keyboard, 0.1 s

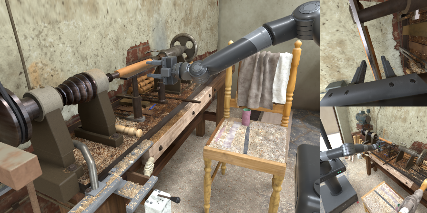R -57 216 959, -88 0 48, 0 100 0, 44. Camera 1206, -2 38 93, 100 6 0

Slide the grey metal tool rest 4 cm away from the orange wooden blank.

> f1
